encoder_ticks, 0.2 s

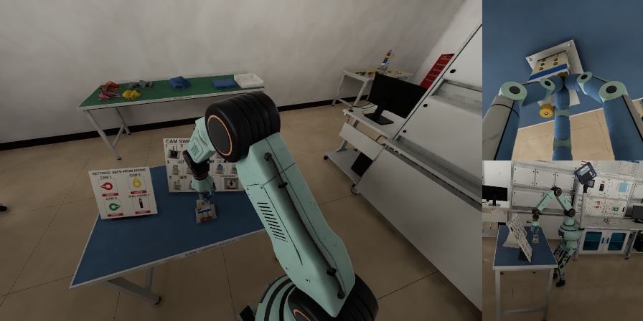R joints -6 33 100 -1 40 165, 499 54 113, 0 0 -100, -93 -37 -1, 4, tips 0 -8 145, 10 5 146, -10 5 146. Torso joints 290. Base. Camera 40 164 748, 61 -41 -68, -56 -83 0
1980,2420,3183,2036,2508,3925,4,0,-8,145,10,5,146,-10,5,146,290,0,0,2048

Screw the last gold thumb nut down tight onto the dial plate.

1981,2419,3181,2037,2510,3804,8,0,-13,146,12,7,147,-12,7,147,290,0,0,2048
